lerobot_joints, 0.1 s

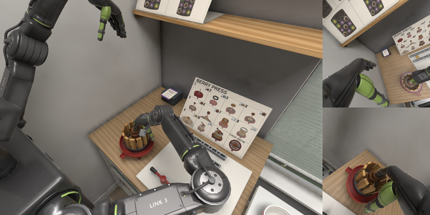R joints 92 42 -92 104 111 -55 -35, 437 -59 1028, 2 4 -100, 1 100 4, 90, tips 15 -9 124, 22 98 126, 4 95 126, -10 41 66, -22 39 60. L joints 137 3 -86 29 96 -113 33, 500 92 1439, -22 -3 -97, -97 -9 22, 96, tips 15 12 123, 21 -106 124, 4 -106 125, -13 -107 122, -28 -104 102. Torso joints 459. Base. Camera 107 -417 1651, 58 43 -69, 58 -81 -2
{"right_j1.pos": 92.2, "right_j2.pos": 42.2, "right_j3.pos": -92.2, "right_j4.pos": 104.1, "right_j5.pos": 111.3, "right_j6.pos": -54.6, "right_j7.pos": -34.5, "right_grip.pos": 94, "right_thumb_x.pos": 15.4, "right_thumb_y.pos": -9.0, "right_thumb_z.pos": 123.9, "right_index_x.pos": 21.7, "right_index_y.pos": 98.1, "right_index_z.pos": 126.4, "right_middle_x.pos": 4.0, "right_middle_y.pos": 94.5, "right_middle_z.pos": 126.1, "right_ring_x.pos": -10.3, "right_ring_y.pos": 40.6, "right_ring_z.pos": 65.5, "right_little_x.pos": -21.7, "right_little_y.pos": 38.7, "right_little_z.pos": 59.8, "left_j1.pos": 136.9, "left_j2.pos": 3.2, "left_j3.pos": -86.3, "left_j4.pos": 29.4, "left_j5.pos": 96.0, "left_j6.pos": -112.9, "left_j7.pos": 32.9, "left_grip.pos": 100, "left_thumb_x.pos": 15.1, "left_thumb_y.pos": 12.0, "left_thumb_z.pos": 123.1, "left_index_x.pos": 21.1, "left_index_y.pos": -105.6, "left_index_z.pos": 124.2, "left_middle_x.pos": 4.0, "left_middle_y.pos": -106.2, "left_middle_z.pos": 125.3, "left_ring_x.pos": -12.5, "left_ring_y.pos": -106.9, "left_ring_z.pos": 121.5, "left_little_x.pos": -28.1, "left_little_y.pos": -104.4, "left_little_z.pos": 102.2, "t1.pos": 459.0, "forward.pos": 0.0, "left.pos": 0.0, "turn_left.pos": 0.0}

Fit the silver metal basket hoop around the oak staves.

{"right_j1.pos": 92.4, "right_j2.pos": 42.1, "right_j3.pos": -92.2, "right_j4.pos": 104.3, "right_j5.pos": 111.3, "right_j6.pos": -54.4, "right_j7.pos": -34.1, "right_grip.pos": 100, "right_thumb_x.pos": 15.5, "right_thumb_y.pos": -11.9, "right_thumb_z.pos": 123.3, "right_index_x.pos": 24.6, "right_index_y.pos": 107.9, "right_index_z.pos": 123.4, "right_middle_x.pos": 6.2, "right_middle_y.pos": 107.9, "right_middle_z.pos": 125.3, "right_ring_x.pos": -10.3, "right_ring_y.pos": 40.7, "right_ring_z.pos": 65.7, "right_little_x.pos": -21.4, "right_little_y.pos": 38.6, "right_little_z.pos": 59.7, "left_j1.pos": 137.0, "left_j2.pos": 3.5, "left_j3.pos": -86.2, "left_j4.pos": 29.8, "left_j5.pos": 96.1, "left_j6.pos": -112.9, "left_j7.pos": 33.0, "left_grip.pos": 100, "left_thumb_x.pos": 15.0, "left_thumb_y.pos": 12.0, "left_thumb_z.pos": 123.1, "left_index_x.pos": 21.1, "left_index_y.pos": -105.6, "left_index_z.pos": 124.2, "left_middle_x.pos": 4.0, "left_middle_y.pos": -106.2, "left_middle_z.pos": 125.3, "left_ring_x.pos": -12.6, "left_ring_y.pos": -106.9, "left_ring_z.pos": 121.5, "left_little_x.pos": -28.2, "left_little_y.pos": -104.3, "left_little_z.pos": 102.2, "t1.pos": 459.0, "forward.pos": 0.0, "left.pos": -0.1, "turn_left.pos": 0.0}
